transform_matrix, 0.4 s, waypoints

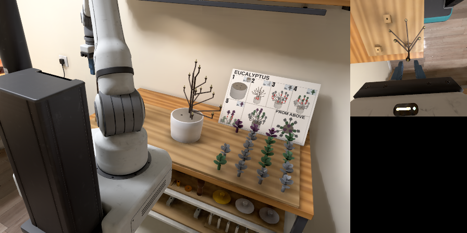R 406 406 1126, 0 3 -100, -100 0 0, 29. Base. Camera -368 -353 1466, 80 36 -48, 44 -90 5
matrix: -0.001 -1.000 0.004 0.406 -1.000 0.001 0.028 0.406 -0.028 -0.004 -1.000 1.126; gripper: 0.029
base: 0.000 0.000 0.000

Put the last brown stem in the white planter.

matrix: -0.001 -1.000 0.003 0.405 -1.000 0.001 0.028 0.407 -0.028 -0.003 -1.000 1.076
